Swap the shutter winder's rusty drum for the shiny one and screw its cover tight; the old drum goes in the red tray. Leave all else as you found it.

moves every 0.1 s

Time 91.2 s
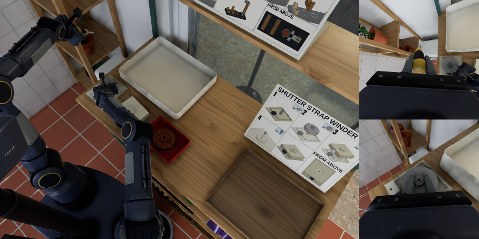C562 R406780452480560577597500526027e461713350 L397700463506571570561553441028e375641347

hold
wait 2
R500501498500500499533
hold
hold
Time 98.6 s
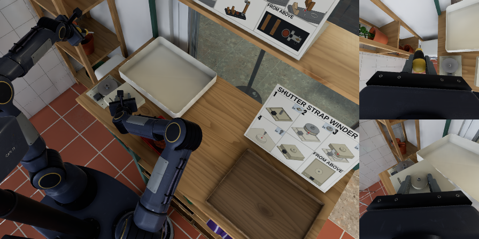C562 R434753418481550585598500522044e501681332 L397700463506571570561553441028e375642347

R473499529500498500500e471506515
R465500538500496500500e462509518
R460499544500495500500
R460499545501496500500
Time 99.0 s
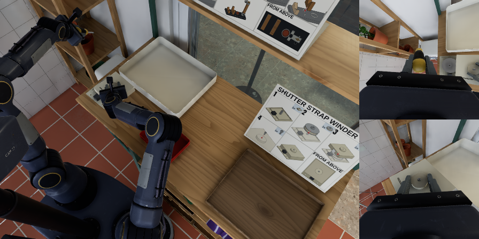C562 R420754435477550583596500527044e487684339 L397700463506571570561553441028e375642347

R461500544501496500500
R464503540501496500500
R473510529501497500500
R483521517501498500500
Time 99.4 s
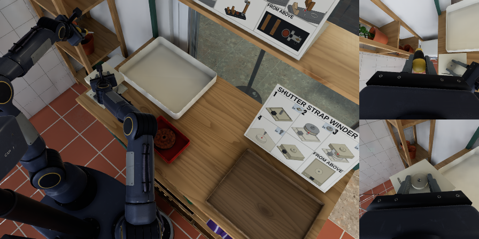C562 R406757451473550582595499531044e467693345 L397700463507571570561553441028e375642347

R494530507
R499536501
R501534499
R501529499
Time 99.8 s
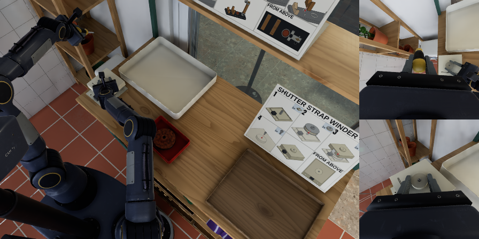C562 R405772452473550582595499532044e465705349 L397700463506571570561553441028e375642347

R501521498
R501516498
R500510498
R500505498
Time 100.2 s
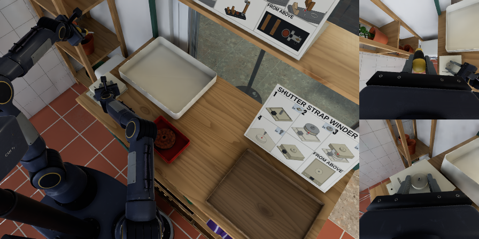C562 R405778452473550582595500532044e465712350 L397700463506571570561553441028e375642347

R500502498
hold
hold
L502504496495498499500
L504510493489495498500
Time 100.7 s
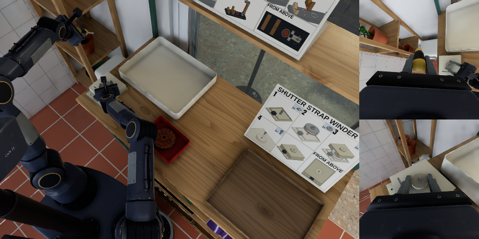C562 R405778452473549583595500532044e465712350 L397701463506573569562551441028e376642347

L508518489482491498500
L511524485476488497500
L512526483473486496500
L512527482471486496500
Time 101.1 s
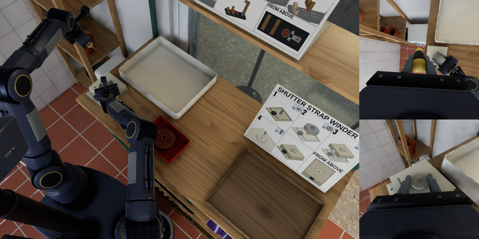C562 R405778452473549583595500532044e465712350 L401711457500591542574528439028e386645356

L512526483472486496500
L512525484474487497500
L510525487480490497500
L506526490487494498500
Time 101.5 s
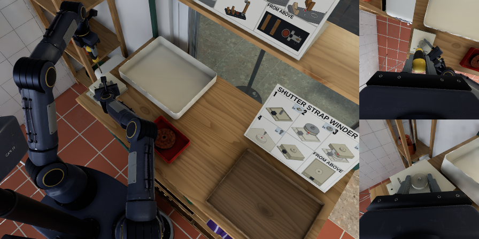C562 R405778452472549583595500532044e465712350 L405722451499600506585503447028e395654370

L502526494494497499500
L501523497
L501519498
L500513499
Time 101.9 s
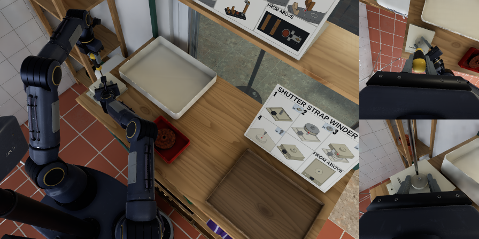C562 R405778452472549583595500532044e465712350 L406733450500600500586500449028e397657374

L500505499
hold
hold
hold
L501502499
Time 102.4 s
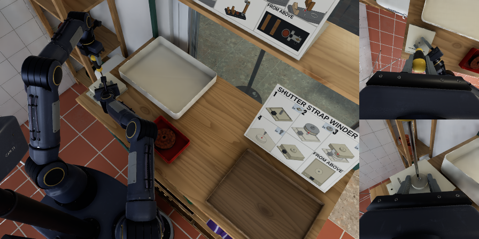C562 R405778452472549583595500532044e465712350 L406734450500600500586500449028e397657374

L502505499
L501506499
L500505499
L500504498
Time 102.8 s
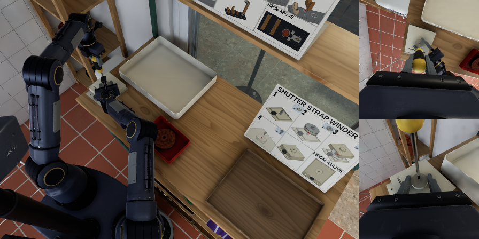C562 R405778452472549583595500532044e465712350 L406737450500600500586500449028e397658374

L500502498
hold
hold
L500501499500523500500
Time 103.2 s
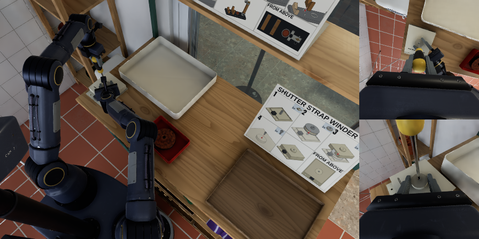C562 R405778452472549583595500532044e465712350 L406737450500600500586500449028e397658374

L500501499500547500500
L500501499500557500500
L500501498500558501500
L500501498500558501500
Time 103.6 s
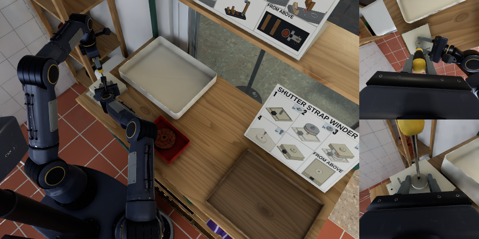C562 R405778452472549583595500532044e465712350 L406737450500600500540500408028e393658375

L499501499500558500500
L499501499500558500500
L500501499501558500500
L500501499501557500500
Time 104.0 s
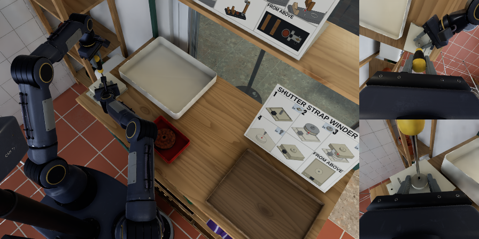C562 R405778452472549583595500532044e465712350 L406737450500600500450500414028e388658376

L500501499501558500500
L500501499501557500500
L500501499501558500500
L500501499501557500500
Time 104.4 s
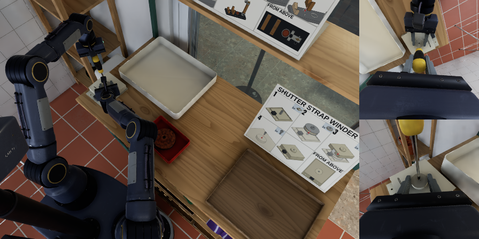C562 R405778452472549583595500532044e465712350 L406737450500600499402500481028e384659377

L500501499501557500500
L500501500501558500500e487505505
L500501500501557500500
L500501499501558500500
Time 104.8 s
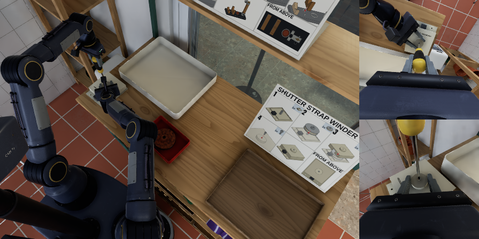C562 R405778452472549583595500532044e465712350 L406737450500600499419500559028e379661379

L501501499501558500500
L501501499501558500500
L501501499500559500500
L501501499500558499500
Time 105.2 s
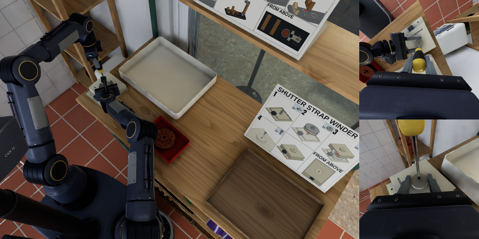C562 R405778452472549583595500532044e465712350 L406737450499600500490500600028e376662380

L501501499500557499500
L501501499500557499500
L501501498500557499500
L501501498500559499500
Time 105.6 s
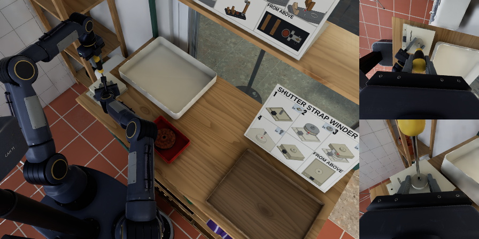C562 R405778452472549583595500532044e465712350 L406737450500600500566500575028e372664381

L501501498500559500500
L501501498500558500500
L500501498500555500500
L500501499500535499500
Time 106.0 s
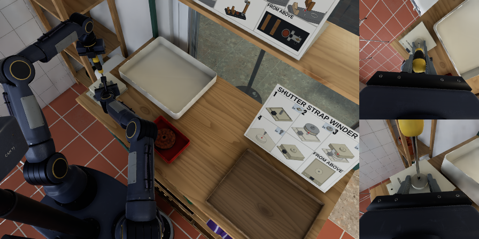C562 R405778452472549583595500532044e465712350 L406737450500600501600500503028e369665382

L500501499
hold
L501501498500501500500
hold
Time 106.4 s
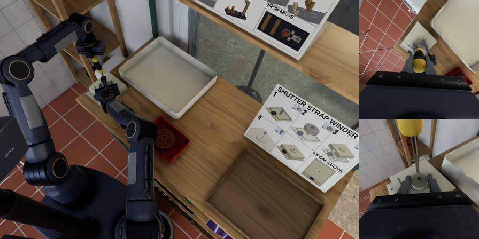C562 R405778452472549583595500532044e465712350 L406737450500600500600500491028e369666382

L500500498
L500495498
L500491498500496500500
L501490498500476500500
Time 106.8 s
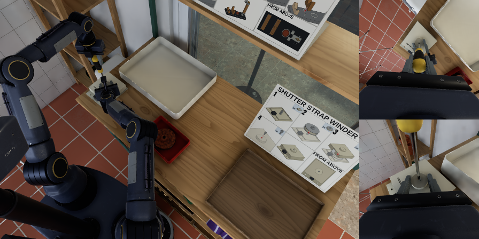C562 R405778452472549583595500532044e465712350 L406736450500600500600500491028e369665382

L501494499500454500500
L501497499500443500500
L500498499500440500500
L500498498500442501500
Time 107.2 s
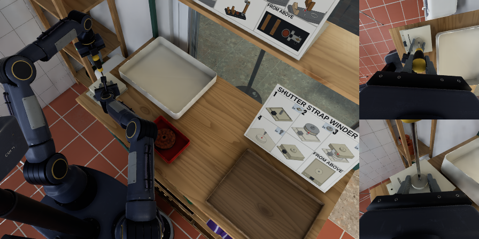C562 R405778452472549583595500532044e465712350 L406734450500600500584500554028e372663380

L500498499500441501500
L501499499500441500500
L500499499501441500500
L500499498500440500500e505498499
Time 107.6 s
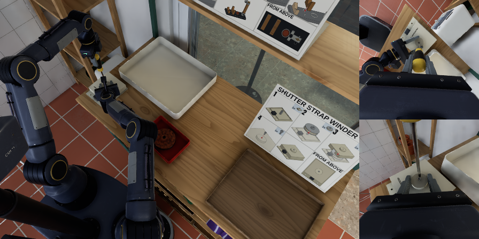C562 R405778452472549583595500532044e465712350 L406734450500600500503500600028e376661379

L500498498500440500500
L500499498500440500500
L501499498500441500500
L501499499500441500500
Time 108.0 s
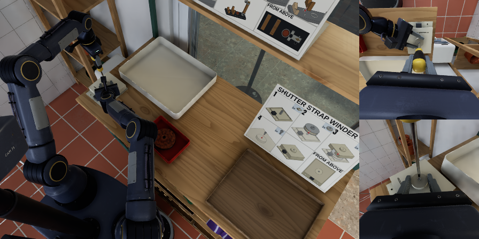C562 R405778452472549583595500532044e465712350 L406735450500600500425500567028e378660378

L500498499500440500500
L500498499500440500500
L500499498500440500500
L501499499500440500500
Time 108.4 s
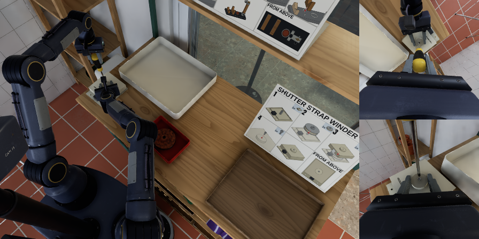C562 R405778452472549583595500532044e465712350 L406734450500600500400500496028e383659377

L500499499500440500500
L500499498500441501500
L500499498500442501500
L501499498501440500500
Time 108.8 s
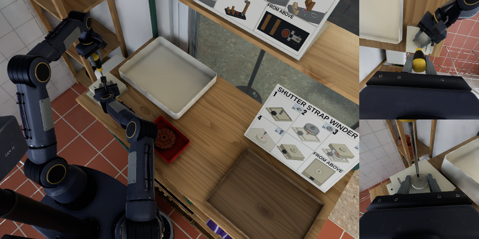C562 R405778452472549583595500532044e465712350 L406734450500600500448499414028e387658376

L501499499501445500500
L500498499500465500500
L500498499500486500500
hold
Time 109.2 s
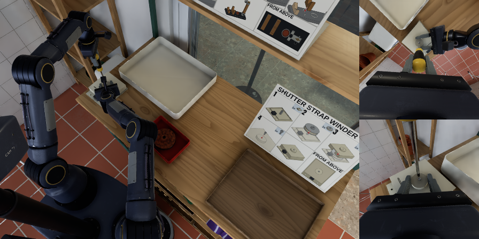C562 R405778452472549583595500532044e465712350 L406734450500600500499500400028e390658375

hold
L501502498
L501505498
L501507498
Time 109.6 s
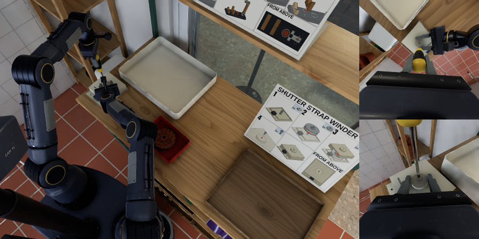C562 R405778452472549583595500532044e465712350 L406736450500600500499500400028e390658375

L501506498500504500500
L501504498500524500500
L500501498500546500500
L500501499500557500500
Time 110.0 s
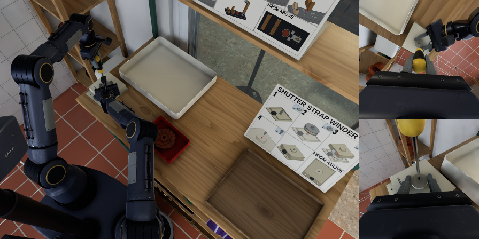C562 R405778452472549583595500532044e465712350 L407737450500600500476500403028e389658376

L500501499500559500500
L500501499500560500500
L500501499500561500500
L500501499500561500500
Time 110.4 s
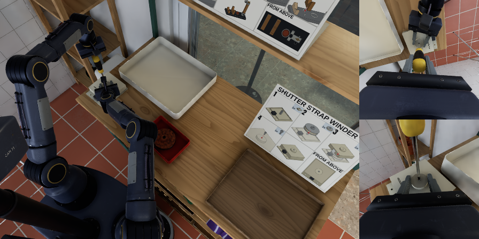C562 R405778452472549583595500532044e465712350 L407737450500600500406499465028e384659377

L500501499500561499500
L500501499501561499500
L500501499501559499500
L501501499500561500500
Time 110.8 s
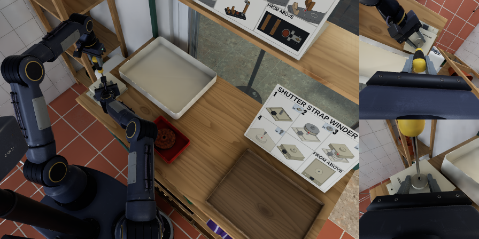C562 R405778452472549583595500532044e465712350 L406737450500600500413500549028e380660378

L501501499500561500500
L501501499500561499500e487506504
L500501498500559499500
L501501498500560499500
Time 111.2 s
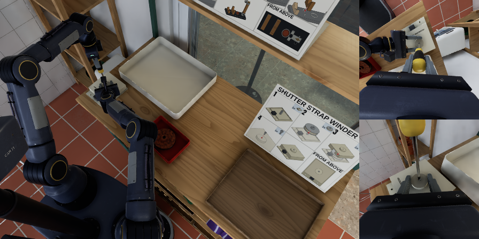C562 R405778452472549583595500532044e465712350 L406737450499600500481500598028e376662380

L501501498500561499500
L501501499500561499500
L501501498500560499500
L501501498500561499500
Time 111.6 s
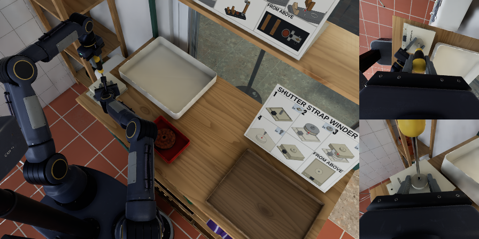C562 R405778452472549583595500532044e465712350 L406737450500600500564500577028e372663381

L501501498500560500500
L501501498499560500500
L500501498499556500500
L500501498499535499500
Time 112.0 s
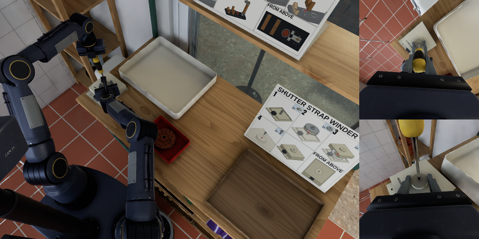C562 R405778452472549583595500532044e465712350 L406737450499600500600501503028e369665382

hold
L500501498500503500500
hold
hold
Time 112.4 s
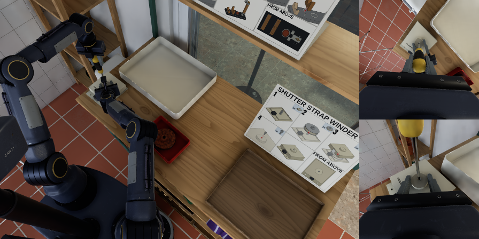C562 R405778452472549583595500532044e465712350 L406737450500600501600500490028e368666382

L500495498
L501491498499496500500
L501490498500476500500
L500494499500454500500
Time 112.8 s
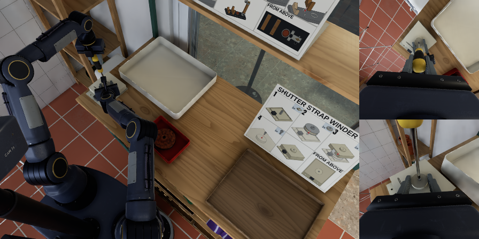C562 R405778452472549583595500532044e465712350 L406735450500600500600500504028e369665382

L500497499500443500500
L501498499500440500500
L501498498500441500500
L500498498500442500500e506499499
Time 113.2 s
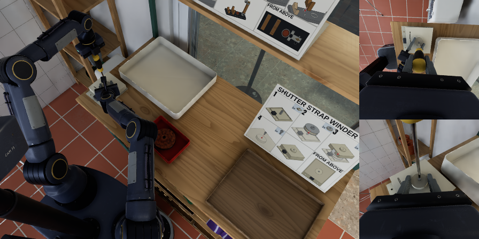C562 R405778452472549583595500532044e465712350 L407734450500600500563500578028e373663380

L500499498500441500500
L500499499500440501500
L501498499500441501500
L501499499500440500500
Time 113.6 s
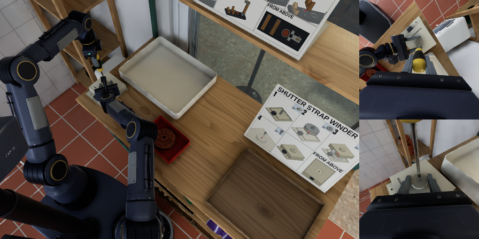C562 R405778452472549583595500532044e465712350 L407734450500600500480500598028e376662379

L500499498501441500500
L500499498500441500500
L500498498500441500500
L500499499500440500500
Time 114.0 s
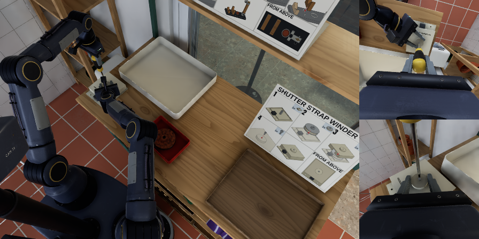C562 R405778452472549583595500532044e465712350 L406735450500600500418500558028e379660378

L500499498500440500500
L501499498500441500500
L501499499500441500500
L500499499500441500500
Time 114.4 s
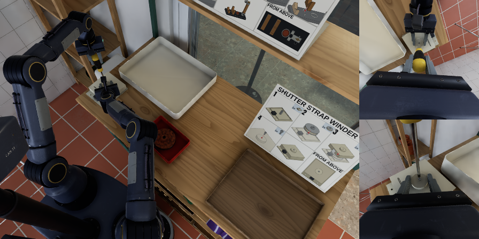C562 R405778452472549583595500532044e465712350 L407735450500600500407500464028e384659377

L500498499500441501500
L501498498500440501500
L501499498501441500500
L500500498501444500500
